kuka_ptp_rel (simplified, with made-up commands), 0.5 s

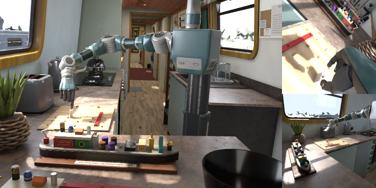R joints 52 86 -71 83 129 -53 -74, 458 -444 79, 2 3 -100, 62 78 4, 22, tips 15 21 124, 15 72 125, 6 43 74, -10 40 66, -21 39 60. Torso joints 809. Base. Camera 1281 546 419, -80 -56 -21, -57 82 4

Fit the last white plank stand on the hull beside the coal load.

PTP_REL {A1 -0.64, A2 0.04, A3 -0.22, A4 -0.88, A5 1.22, A6 -0.28, A7 -2.01}
GRIP(22.0)
